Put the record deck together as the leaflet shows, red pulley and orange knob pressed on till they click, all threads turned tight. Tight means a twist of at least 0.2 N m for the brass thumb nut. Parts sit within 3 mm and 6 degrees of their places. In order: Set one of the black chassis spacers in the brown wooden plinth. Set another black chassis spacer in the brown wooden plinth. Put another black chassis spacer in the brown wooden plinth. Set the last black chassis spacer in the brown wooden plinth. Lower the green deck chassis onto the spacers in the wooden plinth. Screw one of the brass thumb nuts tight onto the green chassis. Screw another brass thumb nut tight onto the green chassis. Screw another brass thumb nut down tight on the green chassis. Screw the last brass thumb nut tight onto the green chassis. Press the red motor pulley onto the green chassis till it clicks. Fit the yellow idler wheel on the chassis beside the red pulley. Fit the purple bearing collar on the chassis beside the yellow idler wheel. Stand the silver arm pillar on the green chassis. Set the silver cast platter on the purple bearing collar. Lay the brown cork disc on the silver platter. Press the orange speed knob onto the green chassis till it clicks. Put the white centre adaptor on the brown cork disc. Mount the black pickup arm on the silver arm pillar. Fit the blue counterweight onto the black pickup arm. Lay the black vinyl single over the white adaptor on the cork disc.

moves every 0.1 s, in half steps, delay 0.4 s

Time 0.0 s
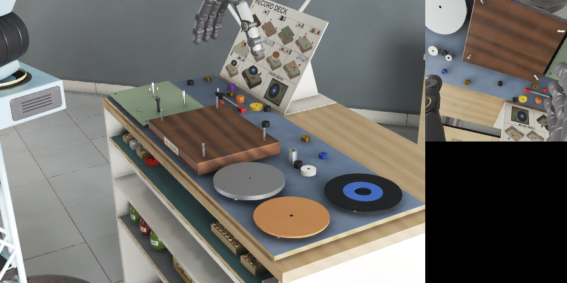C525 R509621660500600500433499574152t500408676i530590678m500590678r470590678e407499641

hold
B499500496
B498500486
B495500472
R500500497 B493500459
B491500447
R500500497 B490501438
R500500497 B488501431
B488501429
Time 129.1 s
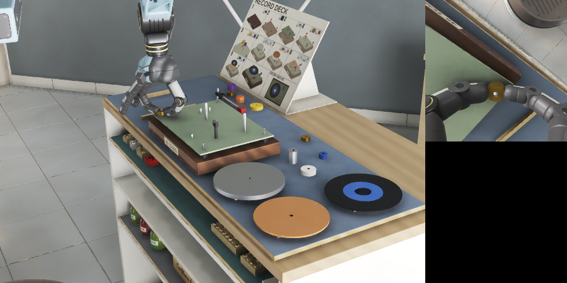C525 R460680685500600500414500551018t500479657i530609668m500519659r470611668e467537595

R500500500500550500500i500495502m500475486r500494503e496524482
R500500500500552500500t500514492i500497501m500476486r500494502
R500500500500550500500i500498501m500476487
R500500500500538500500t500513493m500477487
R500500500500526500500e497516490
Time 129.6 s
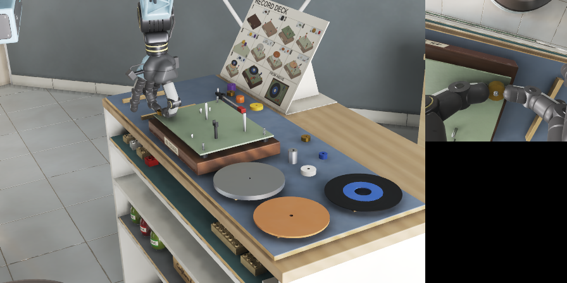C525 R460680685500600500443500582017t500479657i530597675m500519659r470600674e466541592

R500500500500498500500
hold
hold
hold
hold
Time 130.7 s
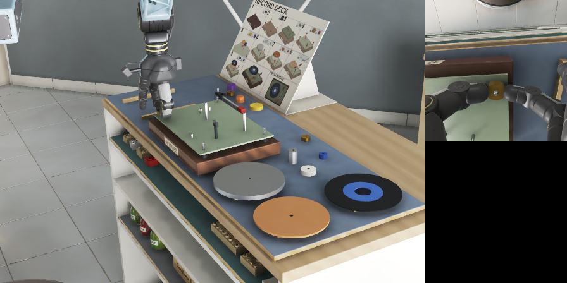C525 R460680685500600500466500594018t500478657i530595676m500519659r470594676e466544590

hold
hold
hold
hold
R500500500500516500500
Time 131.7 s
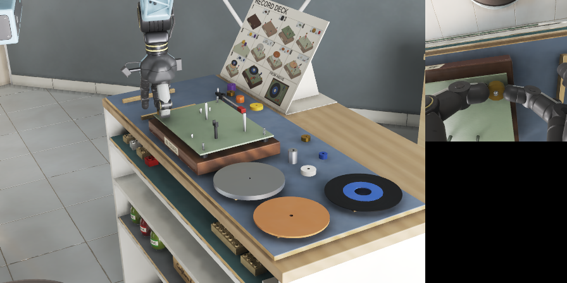C525 R460680685500600499477501597017t500479657i530594676m500519659r470595677e466545590

hold
hold
Rt500524485m500463474
Rt500512494m500480490
Rt500499500m500499500
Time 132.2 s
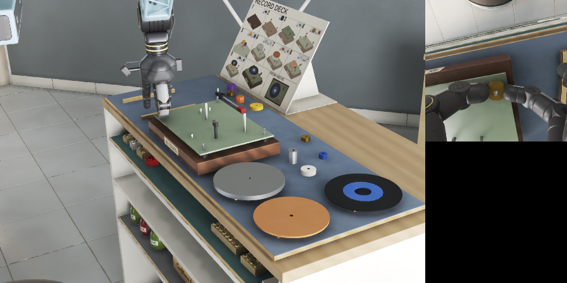C525 R460680685500600499480501598017t500479657i530594676m500519659r470595677e466545589

R500500500
Rm500499500
Rt500500499m500499499
Rt500499500i500504498m500501500r500504498
Rt500495500i500507497m500505500r500507496
Rt500493501i500514492m500506500r500516491
Ri500520488r500516490
Rt500498501m500502500r500516489
Ri500510493r500514490
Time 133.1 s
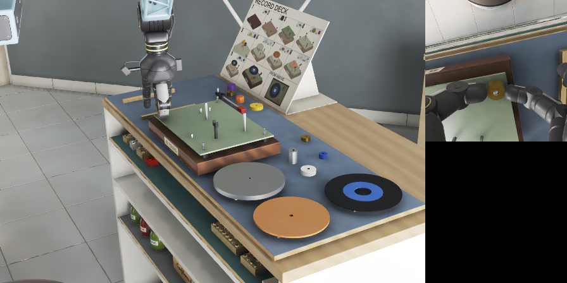C525 R460680685500600499480501598022t500476657i530595675m500521660r470596676e466545589

Rt500501500i500508495m500499500r500510492
Ri500506496r500506495
Ri500505496
R500498500
Ri500502498m500501500r500501499
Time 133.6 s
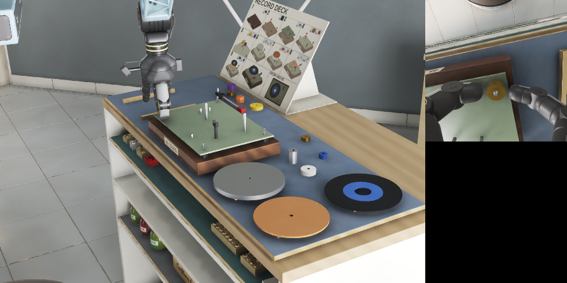C525 R460680685500600499480501598033t500471658i530617663m500527660r470618662e466545589

R500488500t500498500m500502500
R500472500
R504456508500498500500t500499500
R513450519500494500500e498464506
R532462545502484501500e509480526
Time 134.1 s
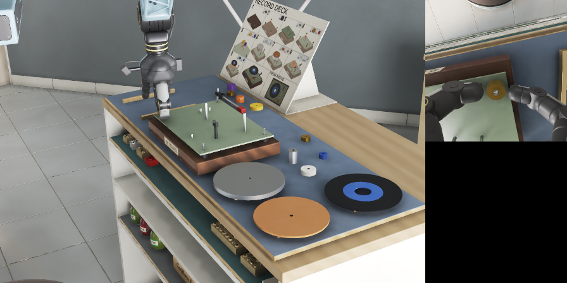C525 R460680685500600499480501598032t500471658i530624658m500526660r470624658e466545589

R554482573504476501500e521502549
R572496600506468502500e531518574
R583498618506462502500e536530584
R589498624506458502500e535536593
R590500625506458502500e532546596
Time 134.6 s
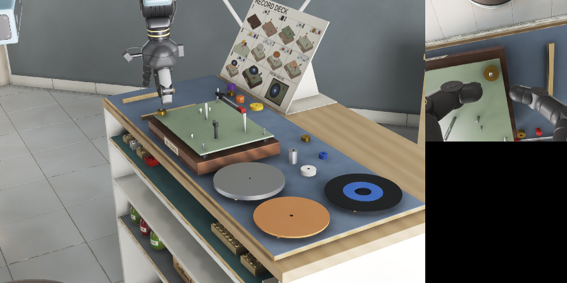C525 R463670689500600500475500597035t500470658i530625657m500528660r470624657e466538591

R590502625506458502500e527548600
R591500628506460502500e523548607
R589510624506460502500e517558610
R583526618506462502500e512566614
R569552596504470501500
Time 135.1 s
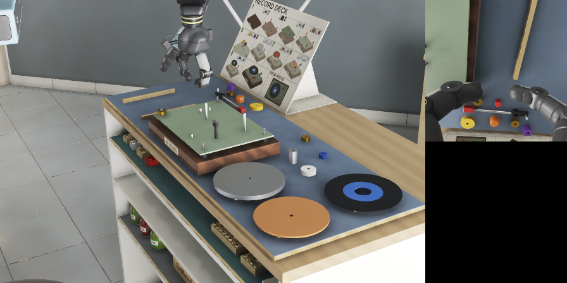C525 R484669719496600504444495583035t500470658i530625657m500528660r470624657e474546614

R552572569503478500500e499576585
R531572539501486498500
R514554515502494497500
R505528503
R500512497
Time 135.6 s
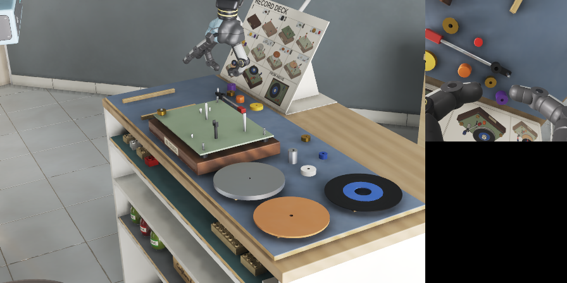C525 R505675749490599506420488559035t500470658i530625657m500528660r470625657e478562643

hold
hold
R500502497
R498506499
R497514498499500502500
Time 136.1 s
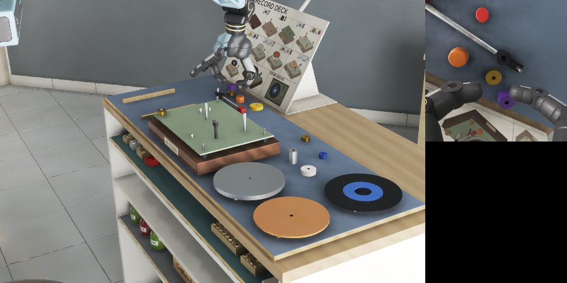C525 R509687754490599506416488553035t500470658i530625657m500528660r470624657e478572651

R497524498
R497532498
R498528499
R500518500t500503500m500498500
R500510500t500506500m500495500
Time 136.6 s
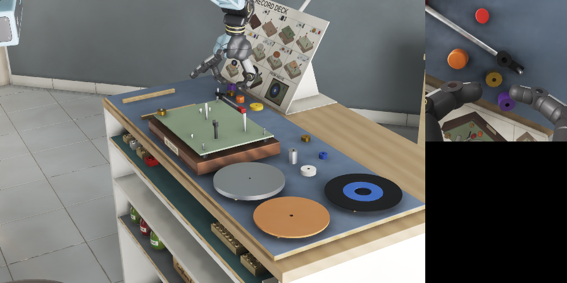C525 R509688754490599506416488553035t500470658i530625657m500528660r470624657e477572651

R500508500m500495500
Rm500495500
Rt500502500m500495500
Rt500502500m500495500
R497498500t500499500m500499500
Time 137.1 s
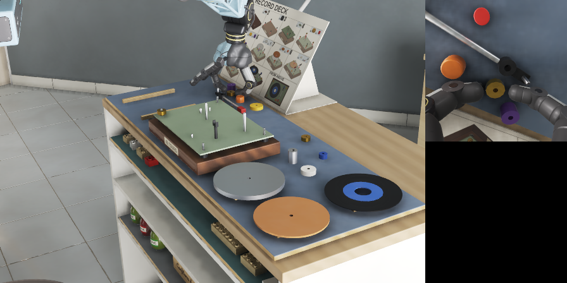C525 R508694754489599506416488554031t500472658i530625657m500526660r470624657e477575652

R497486500t500500499i500499501m500498498r500499501e500496493
R500466497t500502498i500494505m500495497r500494505e502484487
R498434486t500505498i500493506m500492497r500493506e505460469
R493410468i500492506m500493498r500492506e507440451
R487402439t500500501i500505496m500502502r500505496e506430426
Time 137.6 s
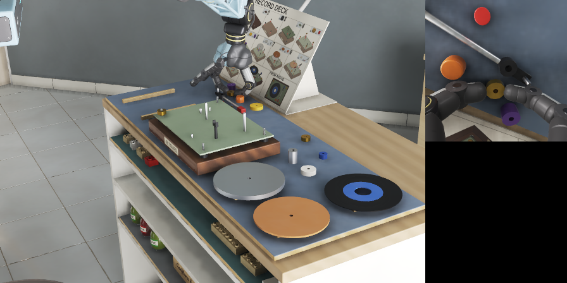C525 R508694754489599506416488554022t500475658i530625657m500520661r470624657e477575652

R489438446t500502502m500501503
R496476475t500504501i500506495m500498502
R498502499t500505501
Rt500506500m500495500
Rt500505500m500495500
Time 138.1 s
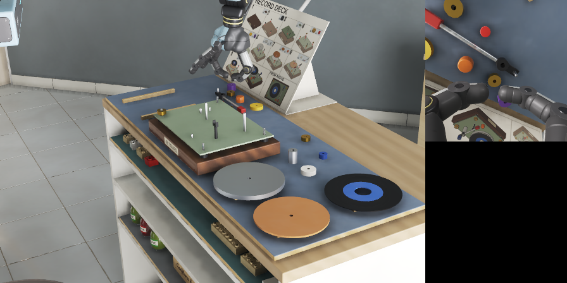C525 R507678748490599506416488553012t500478657i530619662m500514658r470619662e478564642

Rt500504500m500495500
Rt500501500m500499500
R500492503t500496500m500508500
R499476504t500493500m500512500
R503484520500504497500t500490500m500513500
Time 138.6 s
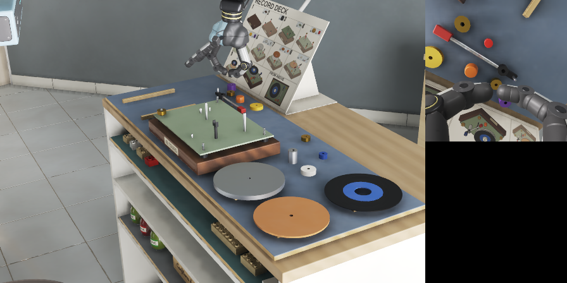C525 R506674744489599506416488553003t500484658i530625657m500510660r470625657e478562638

R509510543498510496500t500489500m500512500
R510546549497510498500t500490500m500509500
R507572539497508498500m500506500e496544554
R504572518t500496500e496546534
R501554506e495532514
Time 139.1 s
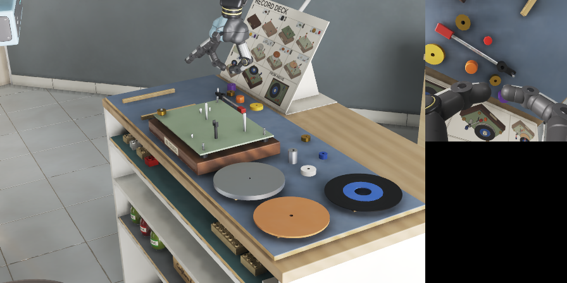C525 R507671746490599506417488554016t500480658i530625657m500519660r470625657e478560640

R500530500e498518503
R500510500501500498500
hold
hold
R498506499
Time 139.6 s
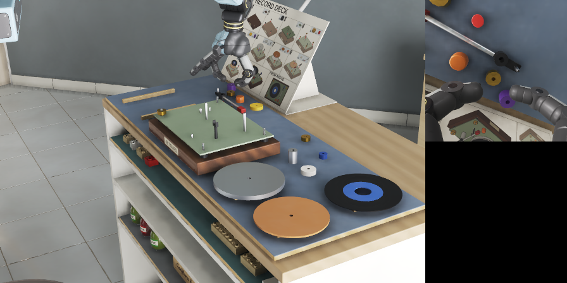C525 R508686754492600504420491559035t500470658i530625657m500528660r470625657e478569651

R498514499
R498524499
R498528499
R498524499
R500516500t500504500m500498500
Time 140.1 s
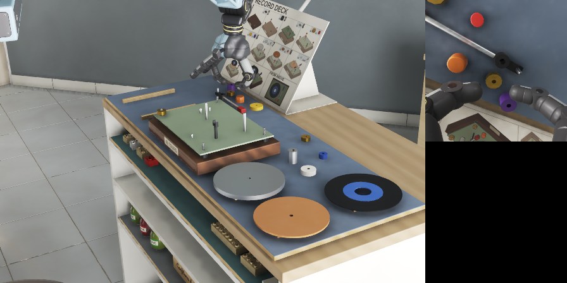C525 R508688754492600505420491559035t500470658i530625657m500528660r470625657e477569651

R502510501t500507500m500495500
R500508500
R500504500m500495500
Rt500497500m500495500
Rm500495500
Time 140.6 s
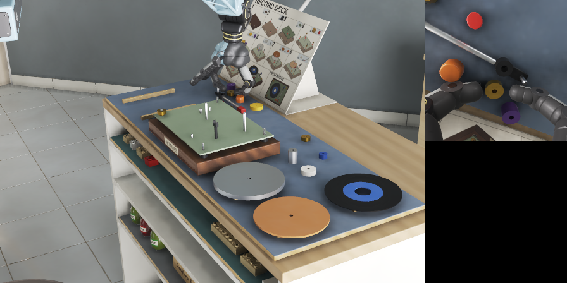C525 R508694753492600505420491559034t500470658i530625657m500528660r470625657e477573653

R500498500t500498500m500499500e501506496
R501484498t500501500i500498501m500498499r500499501e501496491
R501464496t500504498i500495505m500496497r500495504e503482485
R496432485t500506498i500493506m500492497r500491507e505452469
R490412466500498500500t500505498i500492506r500492506e507438451
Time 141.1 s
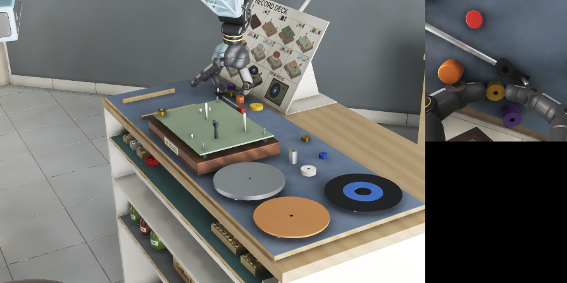C525 R508695754492600505420491559023t500474658i530625657m500520660r470625657e477573653

R488404438500496500500t500500501i500504496m500502502r500505496e506428426
R488440448t500502502m500501503
R496474475t500503501m500498502
Rt500505501m500496501
R500502503t500505500m500495500
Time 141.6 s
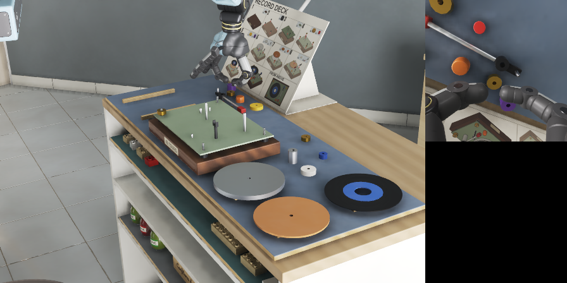C525 R507682750493600505420491559012t500478656i530617663m500514657r470617663e478565647

Rt500505500m500495500
Rt500504500m500495500
Rt500501500i500501500m500503500
R500490503t500496500m500508500
R501476506t500492500m500512500
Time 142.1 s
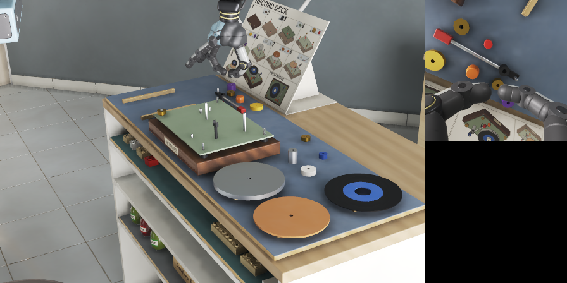C525 R506675744493600505419491558007t500482658i530624657m500512660r470625657e478559639

R505486523498502496500t500490500m500512500
R509516546495502494500t500488501m500512500
R510550551495502494500
R509574539496502495500t500494500e497552557
R507570517e497554532
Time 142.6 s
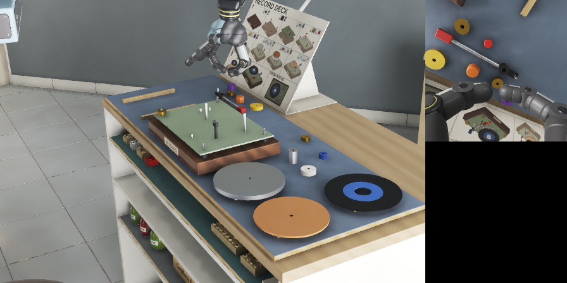C525 R506672744492600505419491558011t500482658i530625657m500516660r470625657e478557639

R504552505500500497500e497536515
R502526501
R497510500
hold
hold
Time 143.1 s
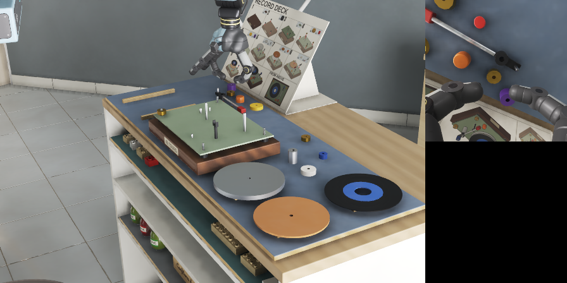C525 R508684754496600501420496560034t500470658i530625657m500528660r470625657e478565653

R501504498
R500510497
R500520497
R500526497
R498524499
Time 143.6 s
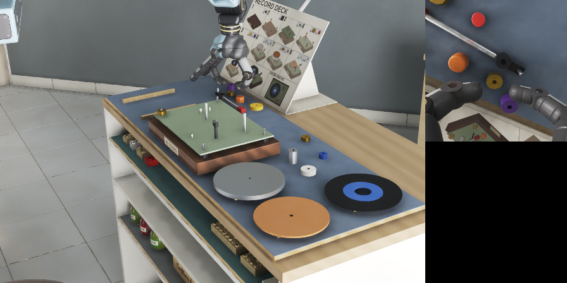C525 R508688754497600501420497559035t500470658i530625657m500528660r470625657e477567654

R500516500
hold
hold
hold
hold
